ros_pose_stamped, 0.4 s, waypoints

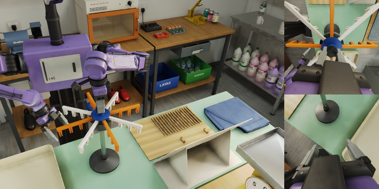R 390 -61 130, 35 44 -83, 78 -62 -1, 94. L 524 116 349, 0 0 -100, 100 -5 0, 31. Base. Camera 1311 -13 1006, -74 29 -60, 34 94 3
right_pose: {position: {x: 0.3904, y: -0.0615, z: 0.1301}, orientation: {x: -0.862, y: -0.413, z: -0.263, w: 0.129}}
right_gripper: {position: 0.0940}
left_pose: {position: {x: 0.5236, y: 0.1156, z: 0.3491}, orientation: {x: 0.724, y: 0.690, z: -0.002, w: 0.000}}
left_gripper: {position: 0.0314}
base: {forward: 0.0000, left: 0.0000, turn_left: 0.000}

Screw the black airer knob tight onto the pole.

right_pose: {position: {x: 0.3908, y: -0.0611, z: 0.1300}, orientation: {x: -0.862, y: -0.413, z: -0.262, w: 0.129}}
left_pose: {position: {x: 0.5239, y: 0.1155, z: 0.3490}, orientation: {x: 0.723, y: 0.691, z: -0.002, w: 0.000}}
left_gripper: {position: 0.0469}
base: {forward: 0.0000, left: -0.0001, turn_left: 0.000}
